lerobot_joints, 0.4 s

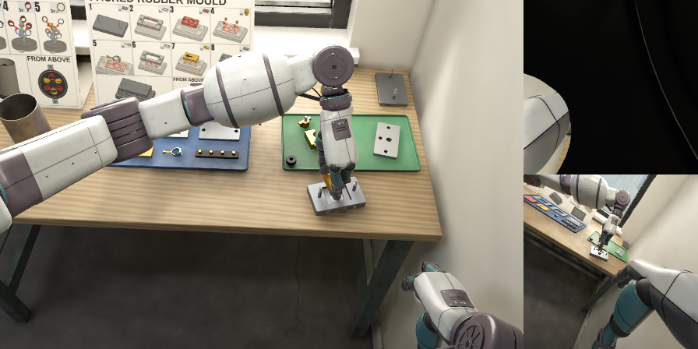R joints 92 12 -65 82 78 -71 -21, 739 198 175, 0 0 -100, 14 99 0, 119, tips 21 -14 152, 30 130 154, 6 130 155. L joints 50 54 -6 78 89 -97 -76, 657 562 82, 1 0 -100, -25 97 0, 25, tips 21 -27 153, 22 -88 155, 9 -56 79. Torso joints 471. Base. Camera 475 -55 916, 3 61 -79, 100 -4 1
{"right_j1.pos": 92.2, "right_j2.pos": 12.0, "right_j3.pos": -64.6, "right_j4.pos": 81.6, "right_j5.pos": 78.1, "right_j6.pos": -71.1, "right_j7.pos": -21.3, "right_grip.pos": 100, "right_thumb_x.pos": 21.3, "right_thumb_y.pos": -13.6, "right_thumb_z.pos": 151.9, "right_index_x.pos": 29.9, "right_index_y.pos": 129.6, "right_index_z.pos": 153.6, "right_middle_x.pos": 5.8, "right_middle_y.pos": 130.3, "right_middle_z.pos": 154.5, "left_j1.pos": 50.3, "left_j2.pos": 54.3, "left_j3.pos": -5.7, "left_j4.pos": 77.5, "left_j5.pos": 89.3, "left_j6.pos": -96.6, "left_j7.pos": -75.9, "left_grip.pos": 21, "left_thumb_x.pos": 21.1, "left_thumb_y.pos": -26.7, "left_thumb_z.pos": 152.9, "left_index_x.pos": 22.2, "left_index_y.pos": -87.6, "left_index_z.pos": 154.7, "left_middle_x.pos": 8.9, "left_middle_y.pos": -55.9, "left_middle_z.pos": 78.9, "t1.pos": 470.6, "forward.pos": 0.0, "left.pos": 0.0, "turn_left.pos": 0.0}

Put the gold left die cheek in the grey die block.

{"right_j1.pos": 92.2, "right_j2.pos": 12.0, "right_j3.pos": -64.6, "right_j4.pos": 81.6, "right_j5.pos": 78.2, "right_j6.pos": -71.1, "right_j7.pos": -21.3, "right_grip.pos": 100, "right_thumb_x.pos": 21.2, "right_thumb_y.pos": -13.5, "right_thumb_z.pos": 151.9, "right_index_x.pos": 30.0, "right_index_y.pos": 129.5, "right_index_z.pos": 153.6, "right_middle_x.pos": 5.7, "right_middle_y.pos": 130.2, "right_middle_z.pos": 154.5, "left_j1.pos": 50.9, "left_j2.pos": 53.5, "left_j3.pos": -6.9, "left_j4.pos": 75.9, "left_j5.pos": 89.3, "left_j6.pos": -97.8, "left_j7.pos": -78.8, "left_grip.pos": 8, "left_thumb_x.pos": 23.5, "left_thumb_y.pos": -54.9, "left_thumb_z.pos": 146.1, "left_index_x.pos": 26.4, "left_index_y.pos": -59.2, "left_index_z.pos": 146.7, "left_middle_x.pos": 8.9, "left_middle_y.pos": -56.0, "left_middle_z.pos": 78.9, "t1.pos": 470.7, "forward.pos": 0.1, "left.pos": 0.0, "turn_left.pos": 0.0}
